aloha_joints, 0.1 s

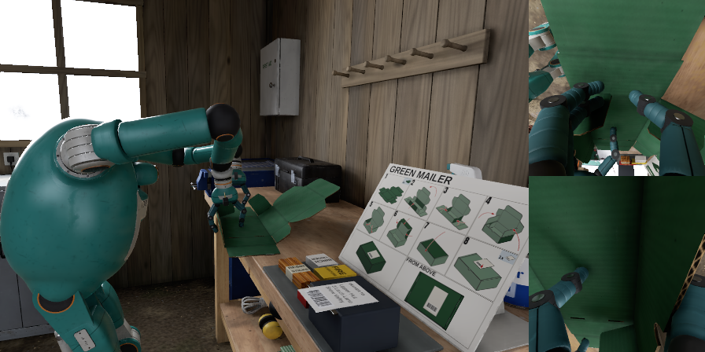R joints 111 41 -101 109 89 -58 -84, 424 -16 13, 12 10 -99, -99 11 -11, 74, tips 0 -47 145, 12 44 146, -12 44 146. L joints 68 54 -46 94 91 -87 -137, 492 151 39, -5 -34 -94, 99 -11 -1, 33, tips 0 25 146, 12 -24 146, -12 -25 147. Torso joints 469. Base. Camera 187 -1156 375, 31 94 -16, 95 -31 1
[1.192, 0.942, -0.800, 1.641, 1.580, -1.515, -2.391, 0.26, 0.000, 0.025, 0.146, 0.012, -0.024, 0.146, -0.012, -0.025, 0.147, 1.929, 0.720, -1.765, 1.894, 1.559, -1.007, -1.465, 0.58, 0.000, -0.047, 0.145, 0.012, 0.044, 0.146, -0.012, 0.044, 0.146, 0.469, 0.000, 0.000, 0.000]

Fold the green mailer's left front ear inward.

[1.241, 0.892, -0.822, 1.651, 1.565, -1.517, -2.317, 0.25, 0.000, 0.025, 0.146, 0.012, -0.024, 0.146, -0.012, -0.022, 0.146, 1.910, 0.716, -1.763, 1.872, 1.592, -1.005, -1.506, 0.47, 0.000, -0.040, 0.145, 0.012, 0.044, 0.146, -0.012, 0.044, 0.146, 0.468, 0.000, 0.000, 0.000]
